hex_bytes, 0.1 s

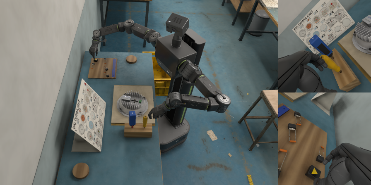R -326 1361 1676, 0 100 1, -32 1 -95, 22, tips 12 15 105, 12 64 106, 5 36 62, -8 34 55, -18 33 50. L 170 1220 917, 1 100 0, 99 -1 11, 53, tips 13 -7 104, 20 -72 105, 5 -72 105, -9 -34 55, -18 -32 50. Base. Camera 1410, 4 74 68, 100 -5 0

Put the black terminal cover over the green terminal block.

8068147FF800800800B9C80080080080080080080080080080080080080080080080080080080080080057E800800800800800800800800800800800800800800800800800800
